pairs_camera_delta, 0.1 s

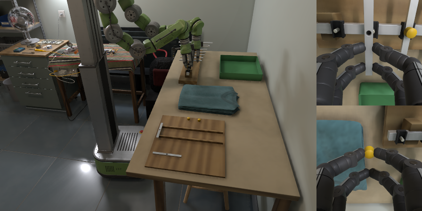R 202 -265 1610, 23 84 49, 20 -53 82, 10, tips 18 -13 146, 18 14 146, -18 5 145, -18 -6 145. L 268 -330 1774, 4 84 54, 22 -54 81, 7, tips 18 10 146, 18 -12 146, -18 -12 146, -18 11 146. Base. Camera 827, -4 -84 -54

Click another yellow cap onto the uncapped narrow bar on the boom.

R: position x=+0 y=+0 z=+0 grip=-10 thumb thumb_x=+0 thumb_y=+10 thumb_z=-4 index index_x=+0 index_y=-17 index_z=-7 middle middle_x=+0 middle_y=-14 middle_z=-7 ring ring_x=+0 ring_y=+14 ring_z=-7 | L: position x=+4 y=+13 z=+13 rotation rx=+0.4 ry=+0.5 rz=+0.9 grip=-7 thumb thumb_x=+0 thumb_y=-12 thumb_z=-5 index index_x=+0 index_y=+17 index_z=-8 middle middle_x=+0 middle_y=+15 middle_z=-6 ring ring_x=+0 ring_y=-15 ring_z=-6 | base forward=+0 left=+0 turn_left=+0.0
